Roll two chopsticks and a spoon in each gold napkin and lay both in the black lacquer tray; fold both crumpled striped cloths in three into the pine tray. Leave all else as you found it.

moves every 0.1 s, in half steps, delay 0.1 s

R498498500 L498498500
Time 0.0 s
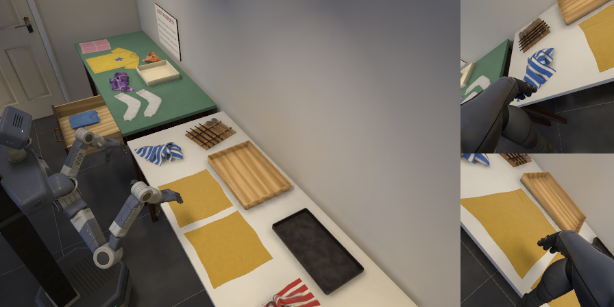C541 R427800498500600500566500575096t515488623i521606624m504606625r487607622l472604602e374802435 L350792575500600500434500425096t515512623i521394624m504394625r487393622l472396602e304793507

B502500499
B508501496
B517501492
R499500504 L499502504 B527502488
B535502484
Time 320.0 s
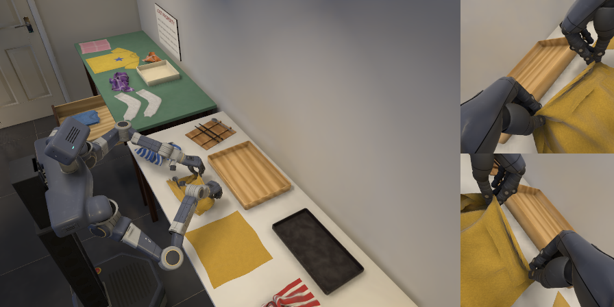C541 R478820533511598518551479583000t514538626i521549625m503547626r488547622l472549609e440799429 L460817567523597502403524491000t514460625i521449626m503450625r487453622l472451609e354772606

R518522511 L520526512
R516522511 L516526511500500502500e518502491
R513520508 L515526509501500504500e518500491
R509520506 L511524506
R509520506498500500500 L508524503500500502500
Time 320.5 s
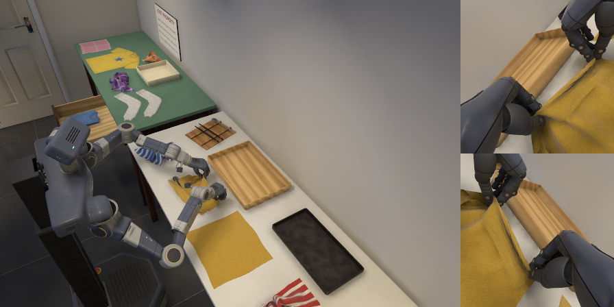C541 R483827536511598518551479583000t514538626i521549625m503547626r488547622l472549609e440800432 L465824570520598502402520491000t514460625i521449626m503450625r487453622l472451609e359774604

R509520506498500502500 L507526505500500502500
R509518506498502502500 L507526505
R507516505498500502500 L506522503500500502500
R503512505 L504514503
R502506502e505492505 L502510500
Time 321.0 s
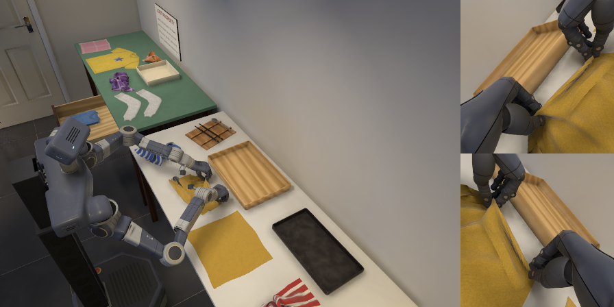C541 R486832537509598515552482584000t514538626i521549625m503547626r488547622l472549609e440801435 L467831571518598502402518491000t514460625i521449626m503450625r487453622l472451609e361777602

Re506492503
hold
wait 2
Rt503521492i499490496m501497497r500502500l500502500 Lt503481493i499511496m501503498r500498500l500498500
Rt502507496i500502500m501507499r499508500l499510501 Lt502495497i500497500m501494500r500492500l498491501
Rt501492498i500515500m500515500r499518500l499516501 Lt501510499i501486500m501484500r499483500l499482501
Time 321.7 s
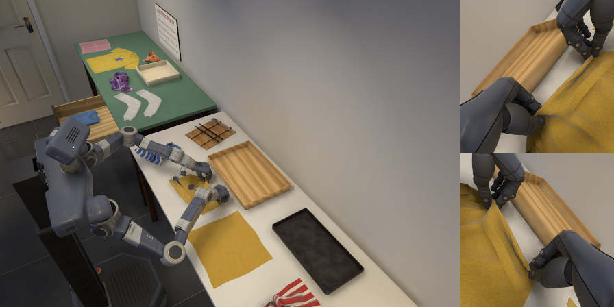C541 R486833537509598515552482584000t514538626i521549625m503548626r488548622l472549609e440800435 L468832571518598502402518491000t514460625i521449626m503450625r487452622l472451609e361778602

Rt502486499i500520500m501517500r500523501l500517500 Lt502515500i501482501m500484500r500481500l500480500
Rt501484500i500519499m500515500r501514500 Lt501517500i500484499m500487500l502487499
Rt500491500i500510499l501508499 Lt500509500r501493500l501493499
Rt500497500i500503500 Lt500503500i500497499l501497500
Rl501503500
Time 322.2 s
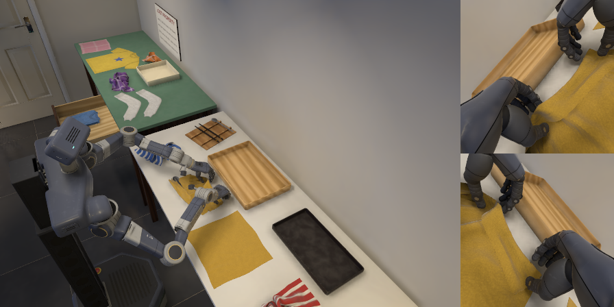C541 R486833537509598515552482584030t515524624i521570625m504568625r488570622l472569609e440800435 L468832571518598502402518491029t515476624i521431626m504431625r487432622l472429609e361778602

L498498500
L498496500
R498496500
R498494500 L498496500
R498490500 L498492500
R500484500 L498484500
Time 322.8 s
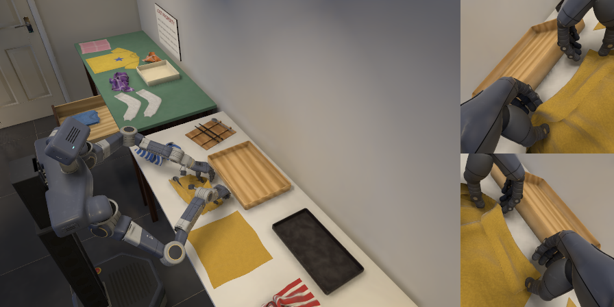C541 R486832537509598515552482584031t515524624i521570625m504569625r488569622l473572609e440800435 L468832571518598502402518491031t515476624i521430625m504430625r488431622l472428610e361778602

R500478500498500500500 L500476500
R500470500 L502468502e506478501
R502464502 L502464500
R502466502 L500466500
R498470500500502500500 L496470501
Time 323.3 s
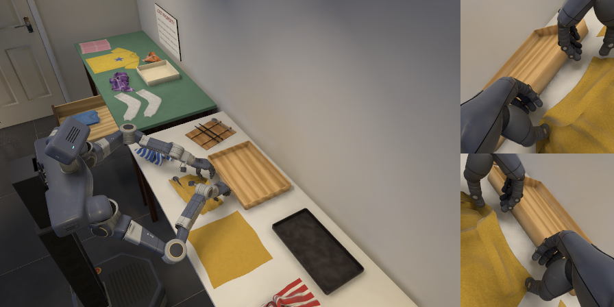C541 R487826538509598515552483584031t515524624i521570625m504569625r488569622l473572609e442796436 L468825572518598502402518491031t515476624i521430625m504430625r488431622l472428610e362774602

R495472493 L489474504500498502500
R492474488500504500500 L478474508500496502500
R487474482500506502500 L467474513500494502500
R482474475498508502500 L458476519500494502500e471482517
R479474470498510502500 L450476522500492502500e460480522
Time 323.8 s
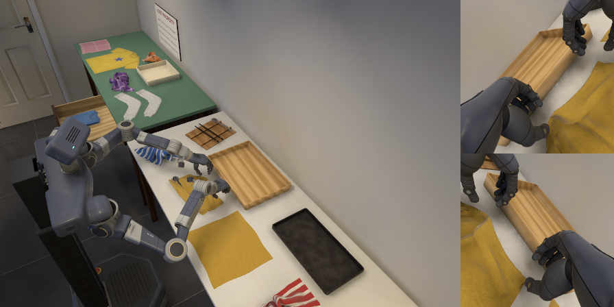C541 R486819536509599514554483582031t515524624i521570625m504569625r488570622l473572609e443794435 L464818574517599502402517489031t515476624i521430625m504430625r488431622l472428610e359770605

R475476465498512502500 L441476524499490504500
R474476461496512501500e498490475 L435476525499490504500
R474476461495512503500e498488475 L430476529499490504500
R473478459497514504500e496492477 L428478530499488504500
R473478459497514504500 L430480531499488504500
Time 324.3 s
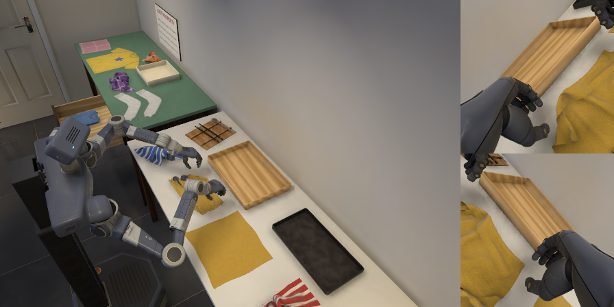C541 R480812526509599511563486576031t515524624i521570625m504569625r488570622l473572609e443792428 L448812581514599503403514480031t515476624i521430625m504430625r488431622l472428610e345765611

R473480459495512503500 L432480529499490504500
R474482461496512501500 L434484527499490506500
R476484463498512502500 L439486526499490504500e448486507
R479486470497510504500 L446486521499492504500e453486504
R482488473497508504500e499496496 L454488519499494504500e459488501
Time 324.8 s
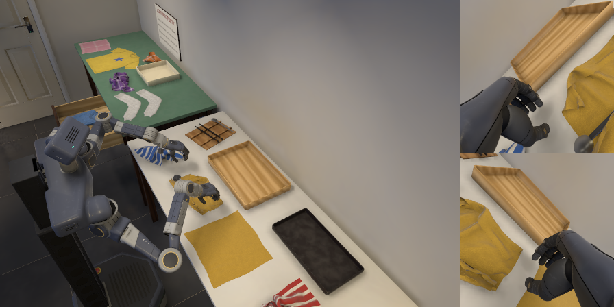C541 R473807515508599507572489568031t515524624i521570625m504569625r488570622l473572609e441792422 L430807589510599503405511470031t515476624i521430625m504430625r488431622l472428610e328762614

R485490479498506502500e500496488 L465492514498494502500
R490494486500504500500 L476494510
R495496491500502500500 L487496506500498502500
L494498501
hold
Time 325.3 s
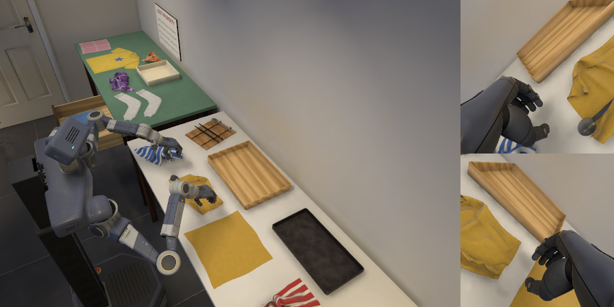C541 R470805510507600506576491564031t515524624i521570625m504569625r488570622l473572609e440791419 L422805593508600503406509466031t515476624i521430625m504430625r488431622l472428610e320761614

R498498500
hold
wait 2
Lt515495500i500489501m500495502r500499500
Lt540475492i502465497m500477504r499488502l499496500
Lt550455477i504446486m500446497r498466501l495485498
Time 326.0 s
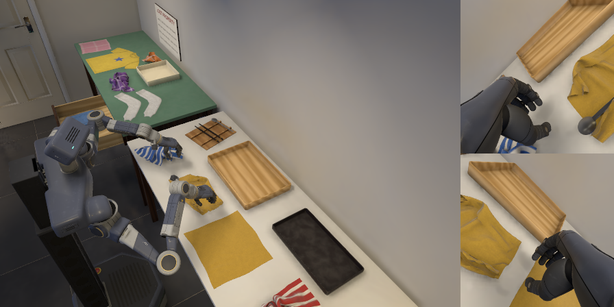C541 R470805510507600506576491565031t515524624i521570625m504569625r488570622l473572609e440791419 L422805593508600503406508466033t524473625i521423626m504427626r488430622l472427610e320760614

Lt535441461i505443473m500432482r496442487l490464488
Lt501441455i503467480m500446476r496445479l490459480
Lt487462471i501486489m500476485l493469480
Lt490485488i501493494m500490491l498490493
Lt497500501i497506506m500504503r500495495l500498498
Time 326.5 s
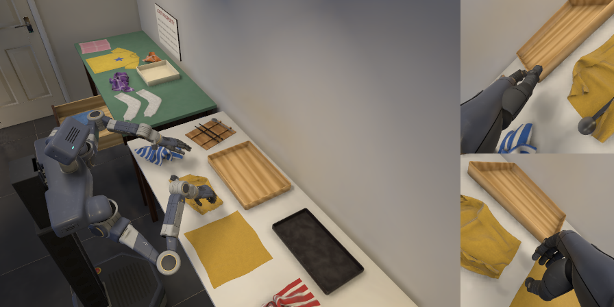C541 R470805510507600506576491565031t515524624i521570625m504569625r488570622l473572609e440791419 L422805593508600503406508466026t560399575i526362602m504352608r483362605l461381590e320760614

Lt499514510i491536523m500540518r501519511l500506505
Lt490527513i491569527m500588505r504571512l506542514
Lt478539508i496578514m502592468r507595478l514573495
Lt467544495i499554501m503558450r506571451l514567468
Lt474531493i499524497m502519463r504528454l504536461
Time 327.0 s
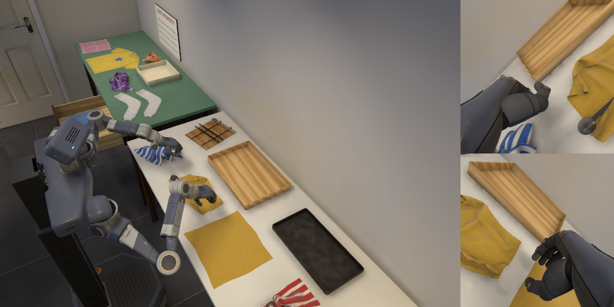C541 R470805510507600506576491565031t515524624i521570625m504569625r488570622l473572609e440791419 L422805593508600503406508466000t542430588i517435628m505449599r488449601l473442598e320760614

Lt485518494l505508473
Lt496504498i500502500r500500494l504500490
Lt498503499i501505499l502500495
L496504497r500500499
L494512497
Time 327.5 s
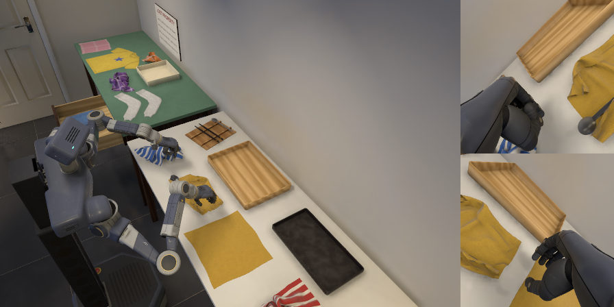C541 R470805510507600506576491565031t515524624i521570625m504569625r488570622l473572609e440791419 L422805593508600503406509466000t522455581i517451625m506457575r490460567l478461561e320760614

L491524494
L487534492
L485542491
L483546491e490522498
L484550489
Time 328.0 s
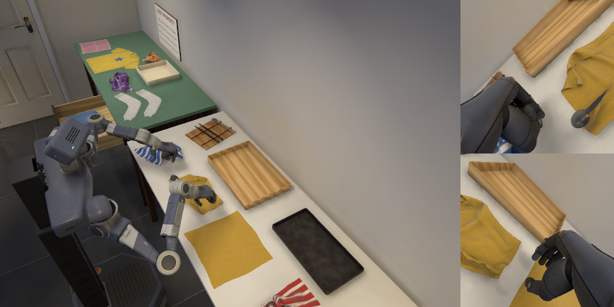C541 R470805510507600506576491565031t515524624i521570625m504569625r488570622l473572609e440791419 L419814591508600503406508466000t521456581i517452625m506457575r490460566l478461560e318765613

L484550489
L484548489
L485544491
L489536494
L492530497e499516496
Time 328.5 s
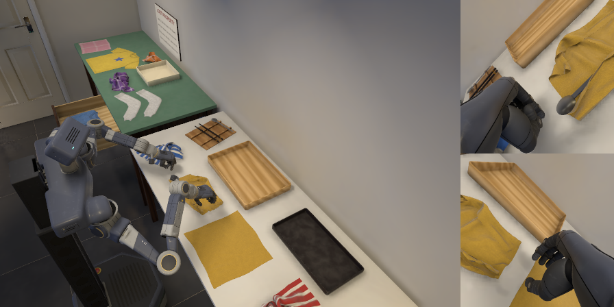C541 R470805510507600506576491565031t515524624i521570625m504569625r488570622l473572609e440791420 L415827589508600503406509466000t521456581i517452625m506457575r490460566l478461560e315774612

L497522495e500510498
L499516496e502510498
L499512496e504510499
L501510496e506508499
L501508494e506508499
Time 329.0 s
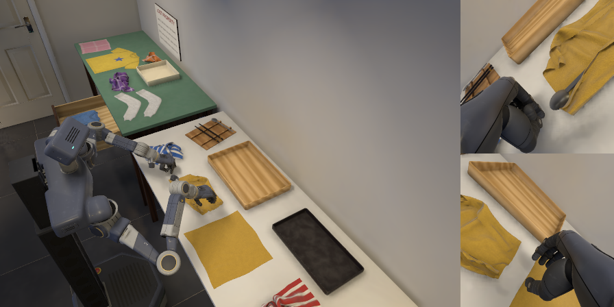C541 R470805510507600506576491565031t515524624i521570625m504569625r488570622l473572609e440791419 L415833588508600503406508466000t521456581i517452625m506457575r490460566l478461560e314777612

L501504492e506508499
L501502492e508504499
L503500492e508502501
L503498492e510500502
L504498490
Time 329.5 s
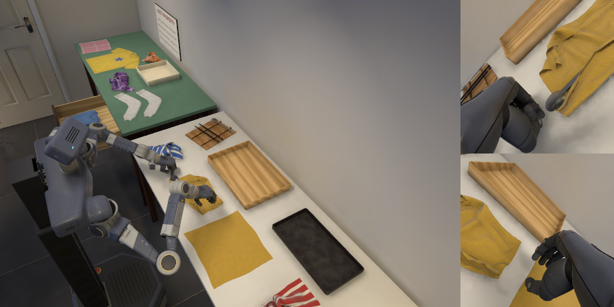C541 R470805510507600506576491565031t515524624i521570625m504569625r488570622l473572609e440791419 L416834586508600503406508466000t521456581i517452625m506457575r490460566l478461560e316779611

L504498489
L504498489
L506498491
L506500491
L506500489
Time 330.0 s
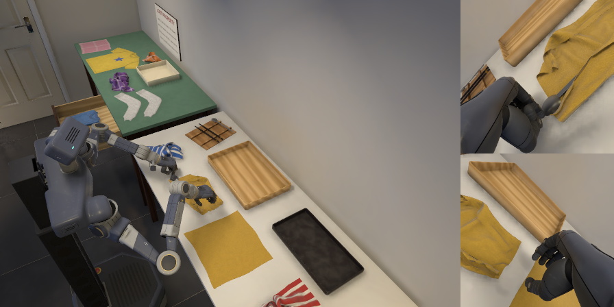C541 R470805510507600506576491565031t515524624i521570625m504569625r488570622l473572609e440791420 L418834584508600503406508466000t521456581i517452625m506457575r490460566l478461560e319779612

L506498489i500501500
L506498491
L503500492
L503500494i500499500
L501498496
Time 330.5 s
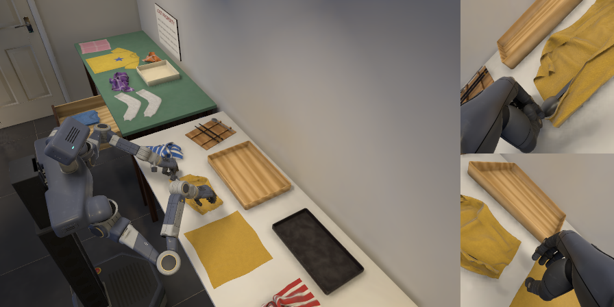C541 R470805510507600506576491565031t515524624i521570625m504569625r488570622l473572609e440791420 L419834582508600503406508466000t521456580i518454624m506457575r490460566l478461560e322780611

hold
Li500498501
hold
hold
L497500504i499499500
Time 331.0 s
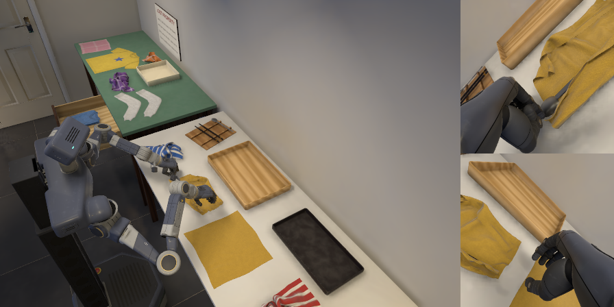C541 R470805510507600506576491565031t515524624i521570625m504569625r488570622l473572609e440791420 L419834581508600503406508466000t521456580i518453624m506457575r490460566l478461560e322780611

L499500508
L498502510
L498502510
L499502506i500498501
L501500504
